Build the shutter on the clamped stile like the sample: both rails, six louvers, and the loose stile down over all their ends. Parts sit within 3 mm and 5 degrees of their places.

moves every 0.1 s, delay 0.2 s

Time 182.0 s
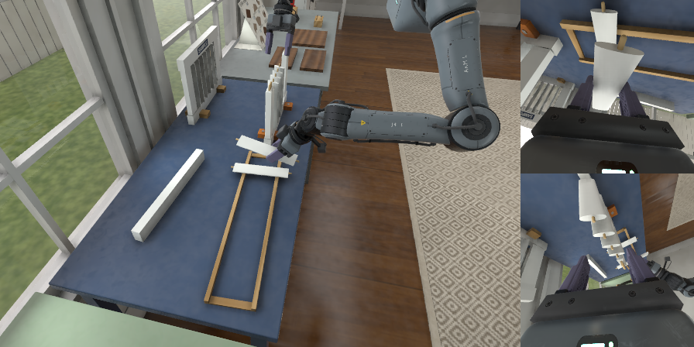C544 R516616531491587451590486459070e563538625 L511659445448576539458518411047e618602390

R494485478488488497500 L507475524511513507500
R494486478488488497500 L507475523512513507500
R494485478489488498500 L507474523512513507500
R494485478489488498500 L508474523512513507500
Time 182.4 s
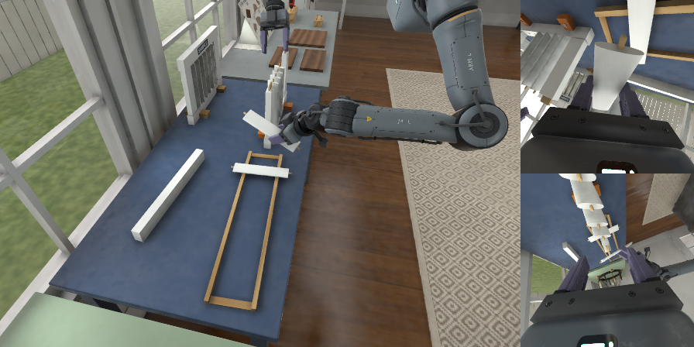C544 R513610521504577437595478479070e560540621 L514648455451561562440527425047e619600389

R495485479488488498500 L508474523512513508500
R495485479488488498500 L508475523512513507500
R494484479489488497500 L508474523511513507500
R494484479489488497500 L508474522511513507500
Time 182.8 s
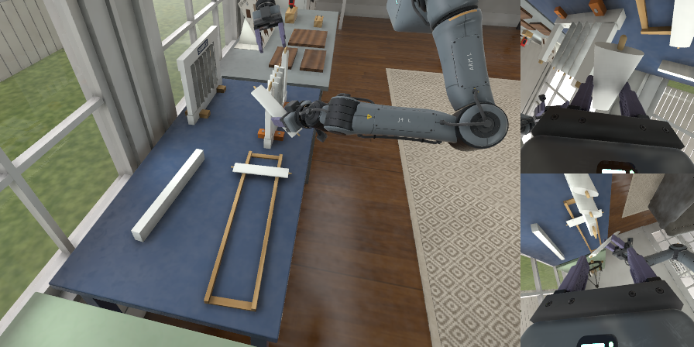C544 R511603512519565426596473502070e555542614 L518637465459544580423531444047e618600389

R495486481489489498500 L509475521512513507500
R496489485491491498500 L508478518511512506500
R497491489494494499500 L506482515508509505500
R498494492496496500500 L504487510505506503500
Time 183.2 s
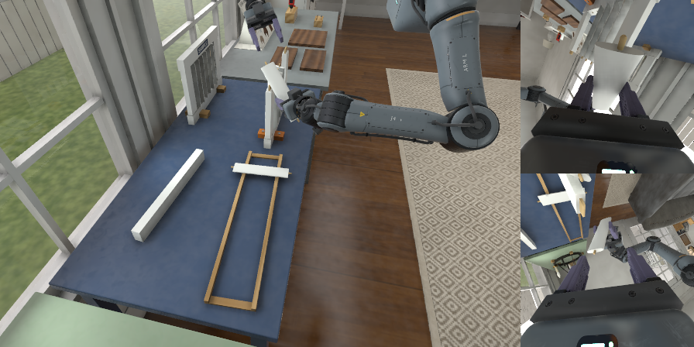C544 R508597504534552422593471522070e549542603 L522626474472525593411530465047e613601389

R499498496498498499500 L503493506503504502500
R500499498499499499500 L501497503
L500499501501501501500
hold
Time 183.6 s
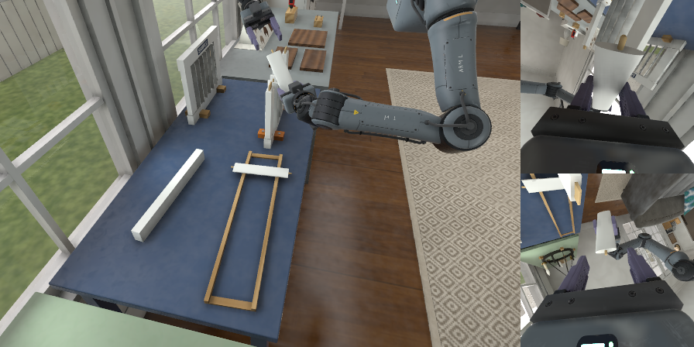C544 R508595501538548421592471527070e548542600 L523622478477520595408528472047e610602389

L500500500
hold
hold
R503504492
R506509484500499501500
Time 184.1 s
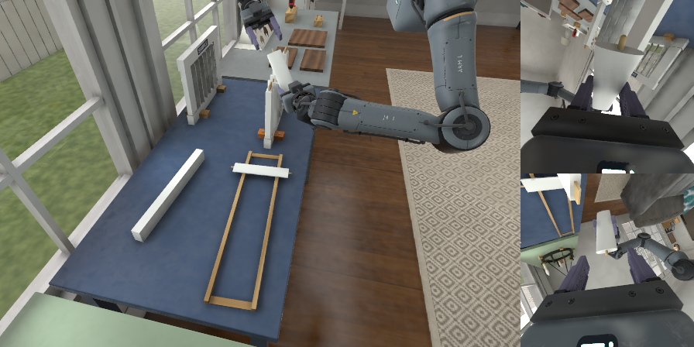C544 R508595501538548421592471527070e548542600 L523622478478519596408528473047e610602389

R510514475
R512517471500499501500e496511486
R511515475e496508488
R508510483
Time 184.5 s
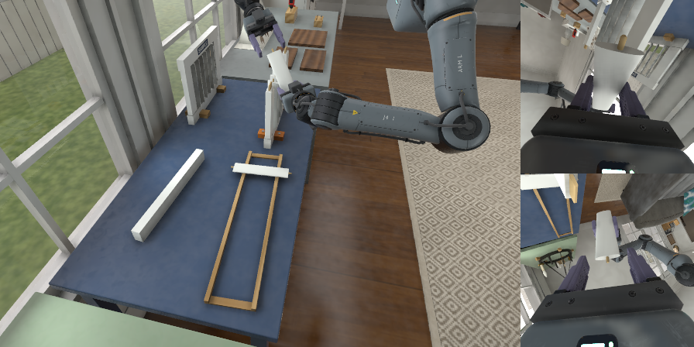C544 R512600492539549422592472528070e546546595 L523622478478519596408528473047e610602389

R504505492
hold
hold
R500500500500500500460
